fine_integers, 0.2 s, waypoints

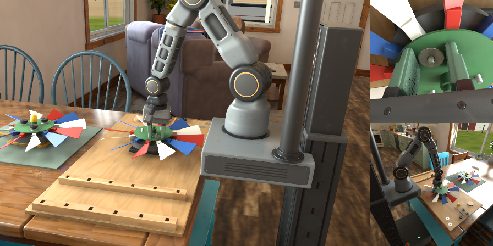R 383 -86 847, 1 0 -100, 99 16 1, 35. Base. Camera 78 1111 1353, 15 -92 -35, -98 -18 4
38295,-8560,84728,20310,23894,55,3546,0,0,0

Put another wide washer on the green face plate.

38295,-8558,86021,20304,23886,58,3546,0,0,-4
